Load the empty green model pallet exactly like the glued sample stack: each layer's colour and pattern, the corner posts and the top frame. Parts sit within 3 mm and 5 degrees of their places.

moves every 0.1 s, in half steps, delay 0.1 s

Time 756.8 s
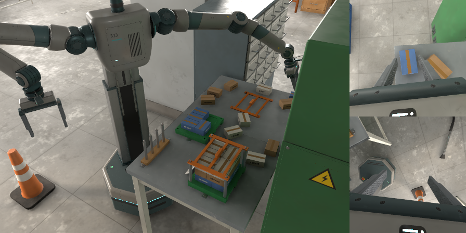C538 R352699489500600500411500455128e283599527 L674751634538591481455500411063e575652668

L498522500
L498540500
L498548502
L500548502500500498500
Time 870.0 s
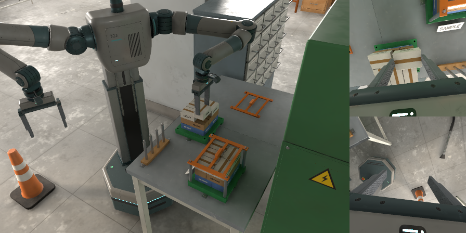C538 R352699488500600500411500455128e283599527 L521721552502600499447500415082e578644614

L500530502
L498542504
L496544506
L494542506
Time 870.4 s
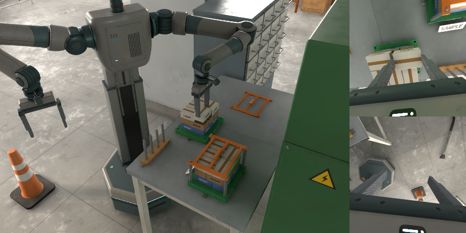C538 R352699488500600500411500455128e283599527 L521726552502600499447500415082e578647614

L496534504
L498526504
L500516502
L500510504
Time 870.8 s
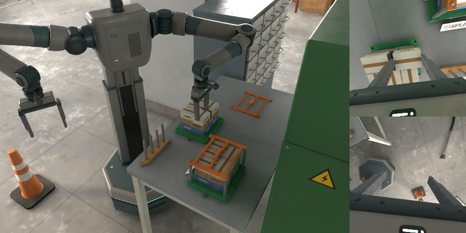C538 R352699488500600500411500455128e283599527 L520732552502600499447500415082e577651614

L500504502
hold
hold
L500502502500498500510
L500502502500498500509
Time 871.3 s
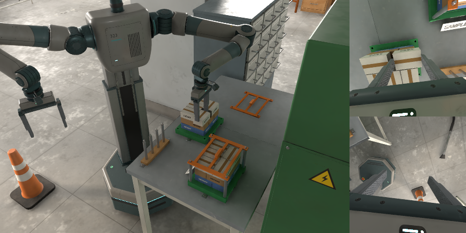C538 R352699488500600500411500455128e283599527 L520732552502600499447500415082e577651614

hold
hold
L500498502504500498500
L500498502514500492500
L498496502524500486500e479492426
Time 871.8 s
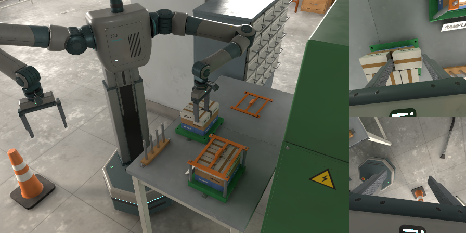C538 R352699488500600500411500455128e283599527 L520733552502600500447501415091e577651613

L498494500532500482500
L500494502528500484500
L502496504
L506498512
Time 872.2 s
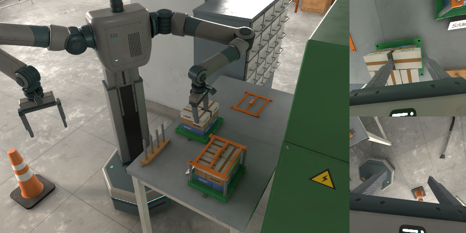C538 R352699488500600500411500455128e283599527 L520733552509599514448517416091e574650601

L510498520504500498500
L514498524
L512498522
L510500516
